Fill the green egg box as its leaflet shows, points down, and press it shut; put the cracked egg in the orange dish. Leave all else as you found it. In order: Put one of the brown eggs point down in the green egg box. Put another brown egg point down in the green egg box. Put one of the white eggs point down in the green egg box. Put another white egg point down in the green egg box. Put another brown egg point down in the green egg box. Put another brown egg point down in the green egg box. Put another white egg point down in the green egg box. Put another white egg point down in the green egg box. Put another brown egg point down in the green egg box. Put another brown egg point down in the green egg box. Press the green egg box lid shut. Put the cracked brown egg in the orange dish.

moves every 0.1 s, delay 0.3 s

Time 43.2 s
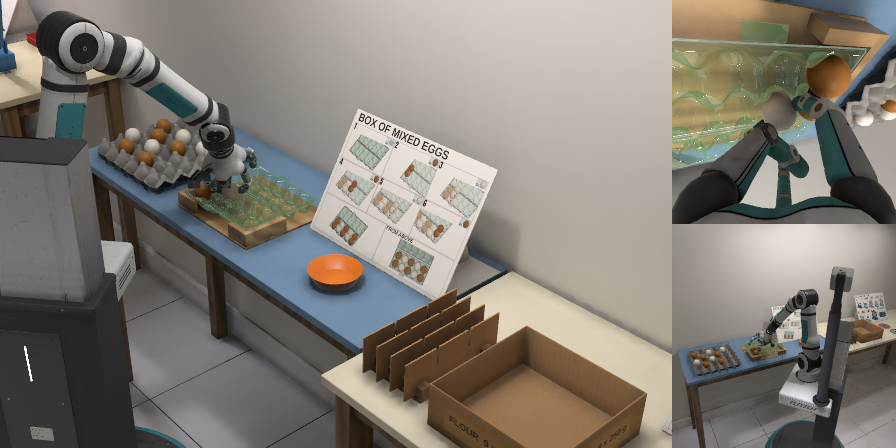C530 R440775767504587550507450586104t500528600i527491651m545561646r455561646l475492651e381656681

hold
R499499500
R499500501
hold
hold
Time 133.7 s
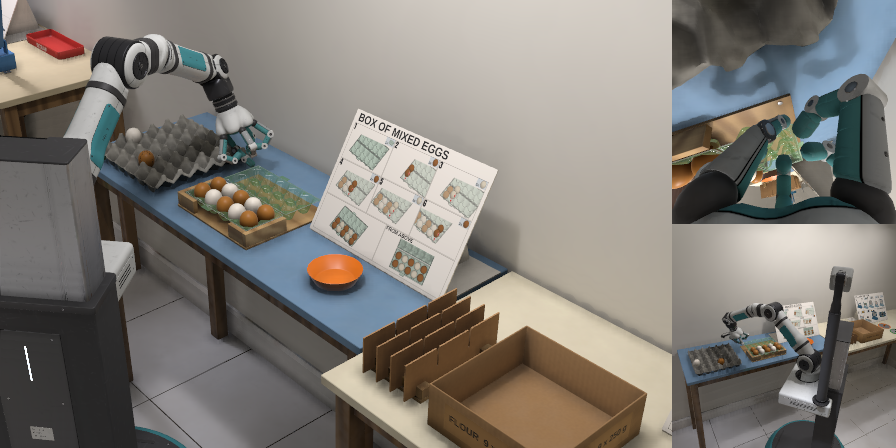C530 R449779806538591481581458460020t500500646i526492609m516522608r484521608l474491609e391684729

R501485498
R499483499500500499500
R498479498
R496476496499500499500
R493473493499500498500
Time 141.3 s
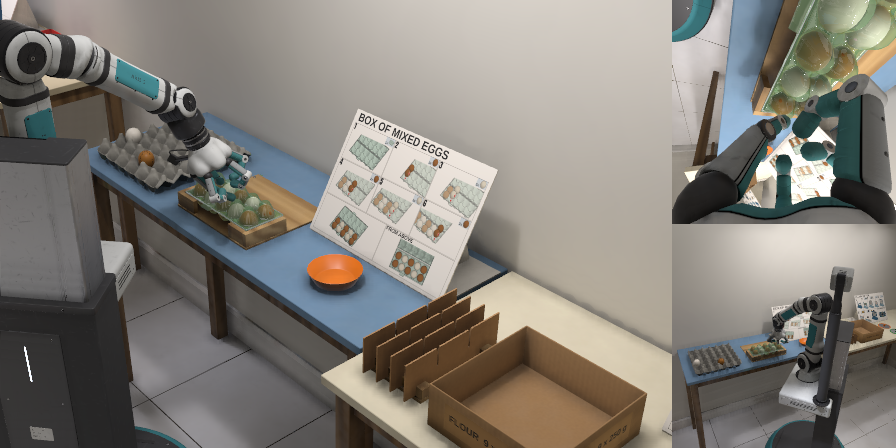C530 R445764732541591508589458518020t500500646i526492609m516522608r484521608l474491609e362654662

Rt500512482i493502502m506509508r494508508l507503502
Rt500508483i493503502m506509508r494509508l507503502
Rt500506483i494502502m504506506r495506507l506502502
Rt500504483i497501504m503504506r497505506l503501504
Rt500502487i499500505m503503505r497504505l501500505
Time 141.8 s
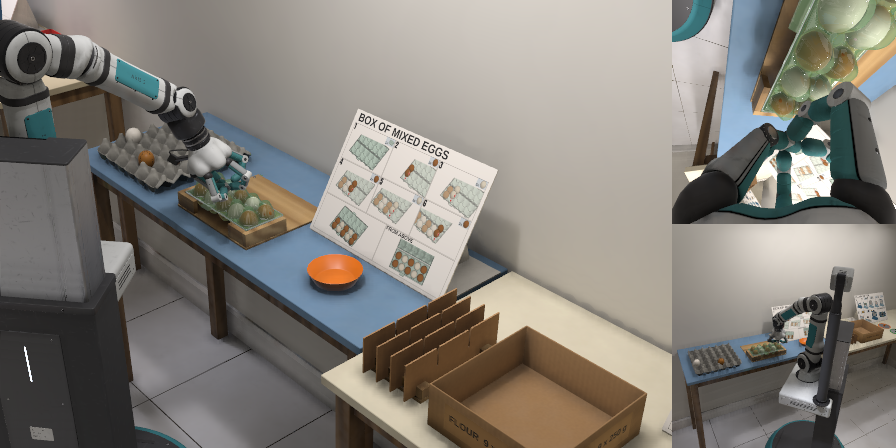C530 R445764732541591508589458518039t500523622i517494612m518524616r483524616l483495612e362654662

Ri500500505m502503505r498503505l500500505
Ri501500505m502503505r498503505l499499506
Rt500500499i501500506m502503505r498503505l498499506
Ri502499506m502503505r498503505l498499506
R500498501i502499506m503503505r497503505l498499506
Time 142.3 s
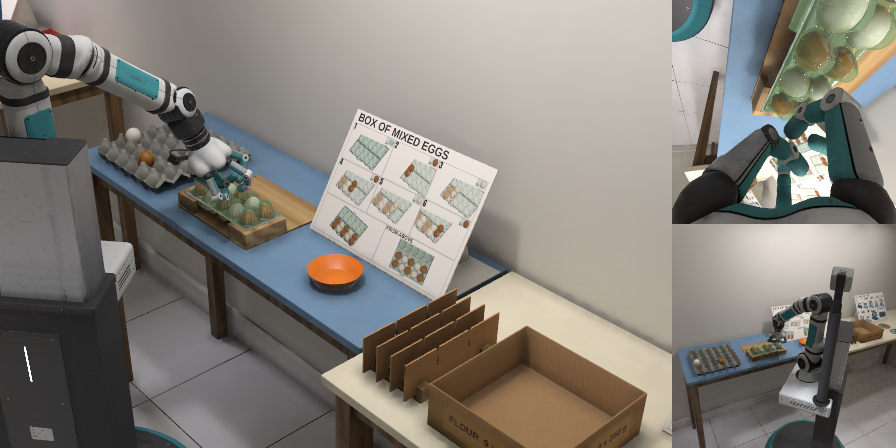C530 R445764732541591508589458518052t500528601i514496618m522530625r478530625l486496618e362654662

R499492502i503499506m503503504r497503504l498499505
R496485506500499500500i503499505m503504504r497504504l497499505
R485487519500496499500i503499505m503504504r497504504l497499505
R475494533501493499500i503499505m503504504r497504504l497499505
R470498541501492499500i503499505m503504504r497504504l497499505
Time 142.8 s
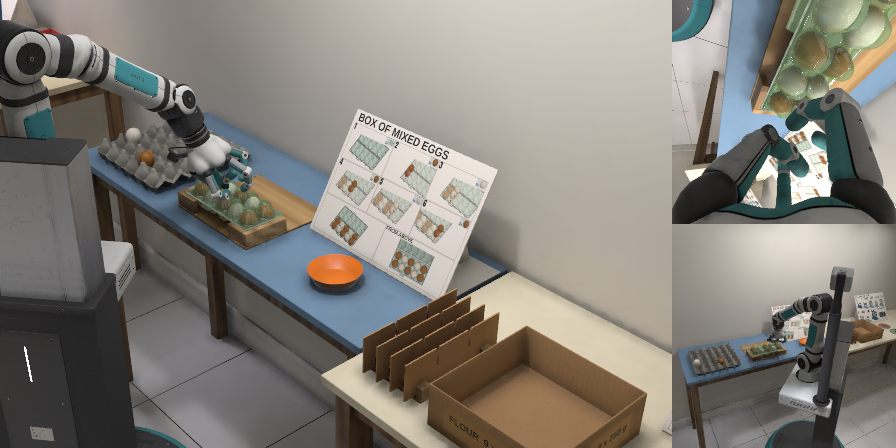C530 R444762733541591508589458518060t500528600i517495628m526535632r474535632l483494627e362655661

R469499542500492499500i503499505m503504504r497504504l497499505
R468500542500492499500i503499505m503504503r497504503l497499505
R468500543501492500500i504499505m503504503r497504503l497499505
R468500542501492500500i504499505m503504503r497505503l496499505
R468500542501492500500i504499504m503505503r497505503l496499504
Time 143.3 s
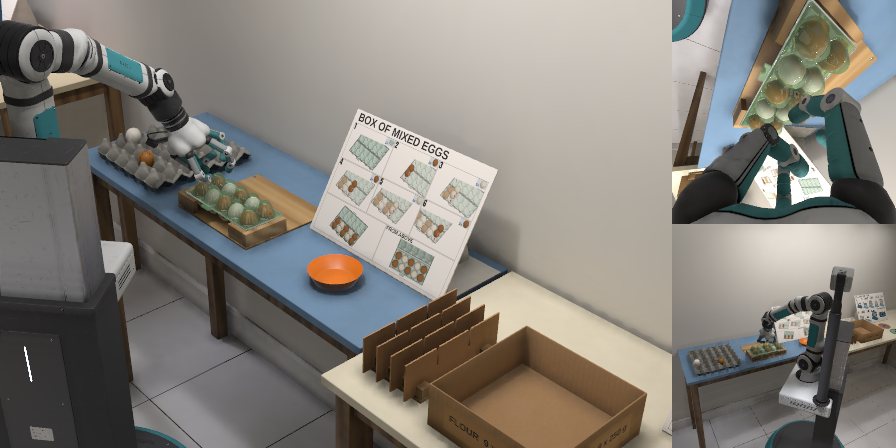C530 R430759752542590514585456529071t500528600i521493635m530541638r470542639l479493635e364654662

R468500543501492499500i504499504m503505503r497505503l495499504
R469500543501491499500i505498504m503505502r497505502l495499504
R469500542501491500500i505498504m503505502r496505502l495498504
R469500541502492500500i505498504m504505502r496505502l496498504
R468500542502492499500m504505502r496505502l497499503
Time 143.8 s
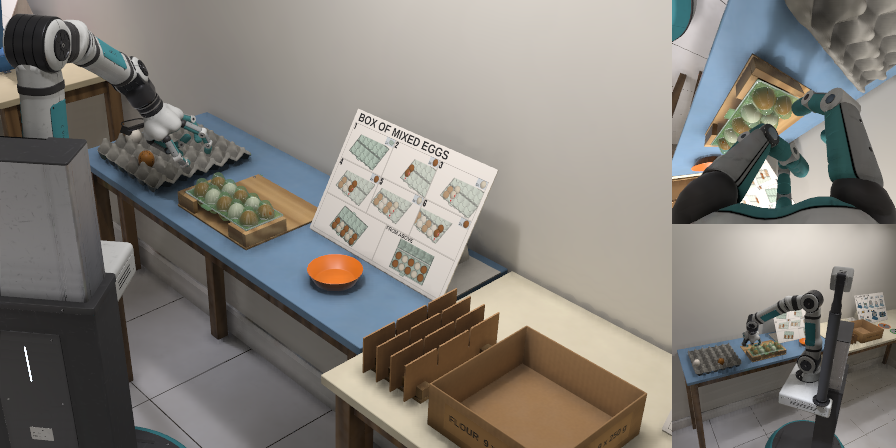C530 R411759775542589520579454541082t500528600i527491642m535548643r465549643l473491642e368654673

R468499542501492499500m504505502r496505501
R469501541501492500500m504505501r496505501
R470503540501492500500m504505501r496505501
R472509537501492500500m503504501r497504501
R476514531502493500500
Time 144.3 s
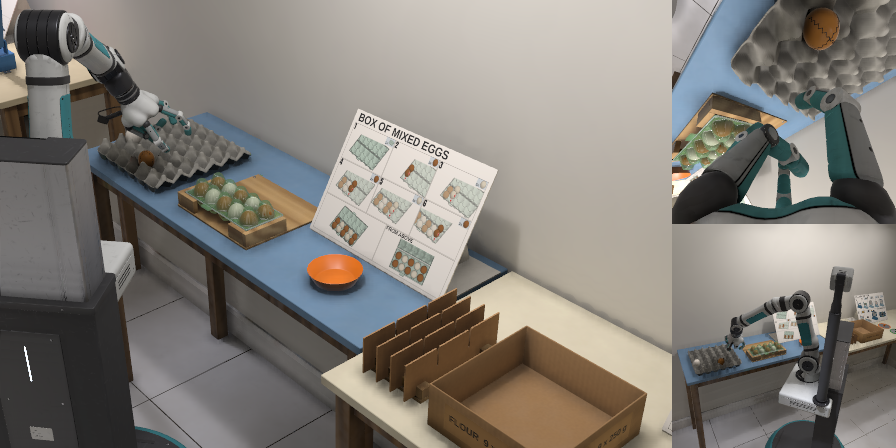C530 R393759798540588527571452551095t500528600i533489647m541556646r459556646l467489647e367657688

R485516520502496500500
R494514509501498500500
R499508502
hold
hold
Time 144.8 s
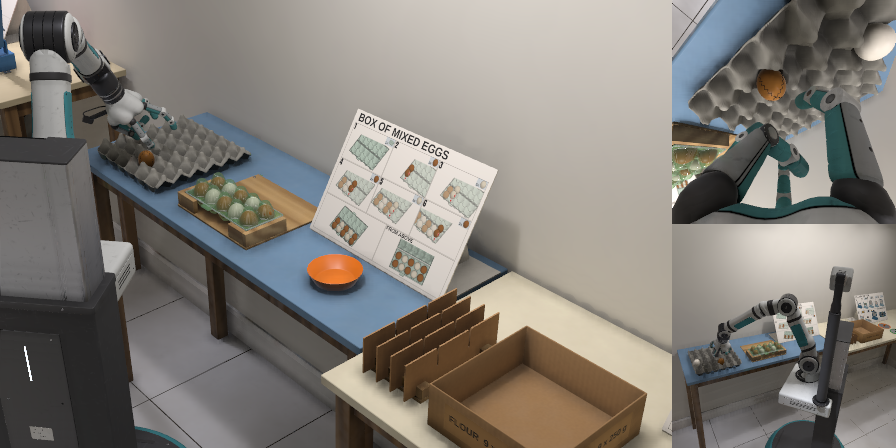C530 R381766814537587533565451558103t500528600i533489647m544561647r455561647l467489647e364662703

hold
hold
hold
R501499498
hold
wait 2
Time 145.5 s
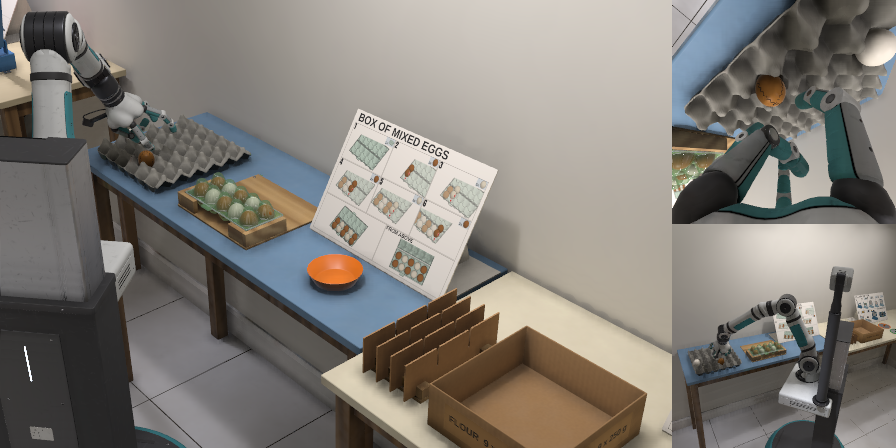C530 R380767814537587533564451558103t500528600i533489647m544561647r455561647l467489647e364663705

R501506499
R502513500
R502518500
R501519499500499500500
R501516498
R501510499
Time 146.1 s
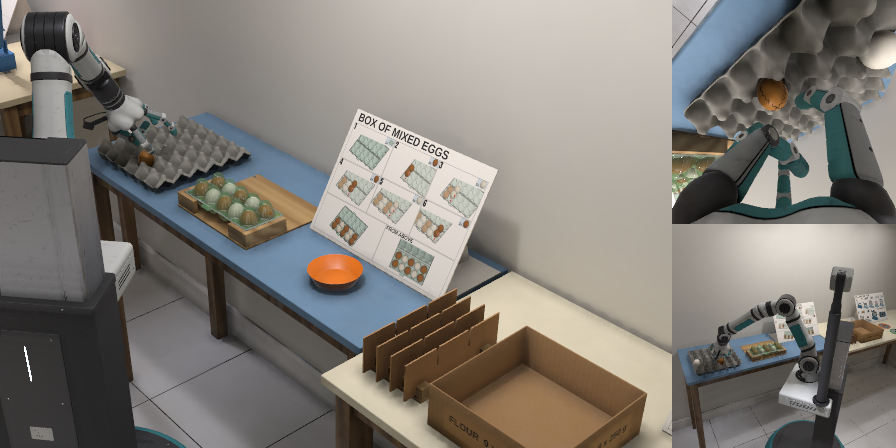C530 R381769814537587533564451558103t500528600i533489647m544561647r455561647l467489647e364663706

hold
hold
hold
R501500499i495502501l505502501
hold
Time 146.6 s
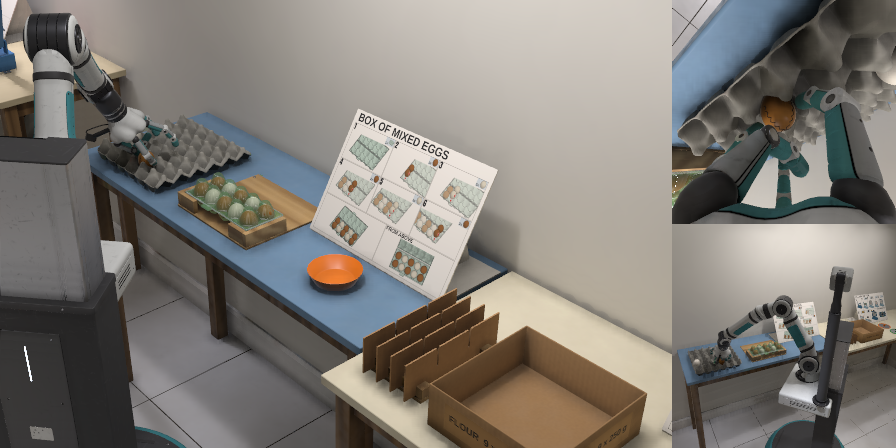C530 R381778814536587533564451559103t500528600i533489647m544561647r455561647l467489647e364665710

Ri495502501l505501501
Ri495502501l505501501
Ri495502501l505501501
Ri495501501l505502500
Ri495501500l507502499
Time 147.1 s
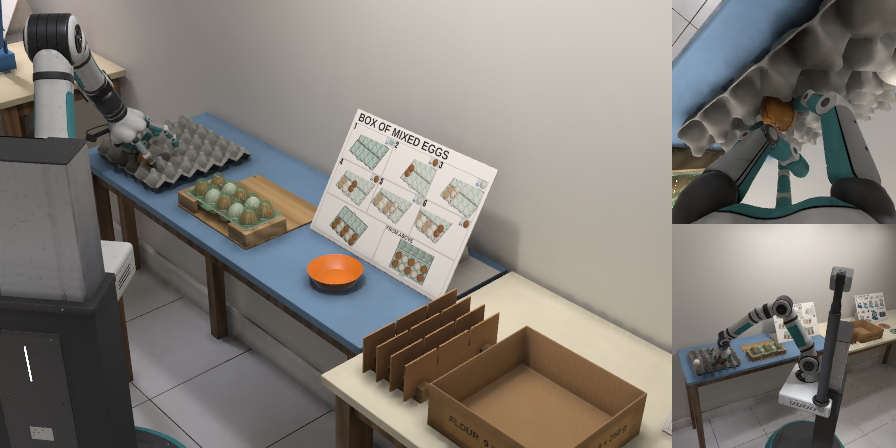C530 R381778814536587533564451559103t500528600i529491648m544561647r455561647l472491648e364665710

Ri495501500l507502499
Ri493501499l507502499
Rl508502498
hold
hold
